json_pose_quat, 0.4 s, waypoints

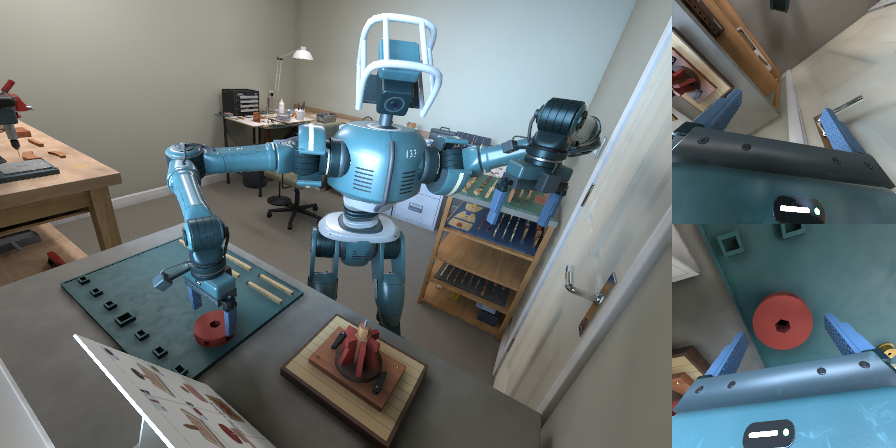R 410 -420 57, -1 0 -100, -66 -75 0, 106. L 399 220 320, 0 0 -100, 0 100 0, 110. Base. Camera 943 -261 575, -88 15 -46, 11 99 10
{"right": {"position": [0.410, -0.420, 0.057], "rotation": [0.001, 0.937, -0.350, -0.003], "gripper": 0.106}, "left": {"position": [0.399, 0.220, 0.320], "rotation": [0.000, 0.000, 1.000, 0.000], "gripper": 0.110}, "base": [0.000, 0.000, 0.000]}

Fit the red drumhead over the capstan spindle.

{"right": {"position": [0.411, -0.417, 0.025], "rotation": [0.003, 0.936, -0.352, -0.001]}, "left": {"position": [0.399, 0.219, 0.320]}}
